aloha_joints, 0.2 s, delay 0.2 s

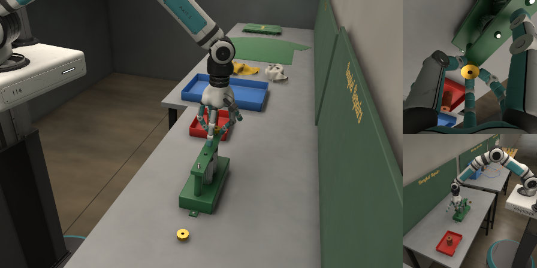R joints -28 49 87 0 45 -144, 595 283 163, 0 0 -100, -99 15 0, 27, tips 0 -21 146, 91 -30 145, 13 18 146, -12 17 147, -100 -33 140. Torso joints 855. Base. Camera 909 -592 676, -33 80 -50, 92 40 3
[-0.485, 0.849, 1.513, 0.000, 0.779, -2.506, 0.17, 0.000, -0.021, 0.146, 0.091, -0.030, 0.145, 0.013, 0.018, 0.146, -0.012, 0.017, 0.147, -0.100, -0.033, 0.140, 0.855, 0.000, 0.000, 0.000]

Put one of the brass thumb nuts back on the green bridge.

[-0.484, 0.864, 1.504, 0.002, 0.777, -2.022, 0.07, 0.000, -0.009, 0.140, 0.090, -0.030, 0.145, 0.007, 0.010, 0.141, -0.006, 0.007, 0.141, -0.100, -0.033, 0.140, 0.855, 0.000, 0.000, 0.000]
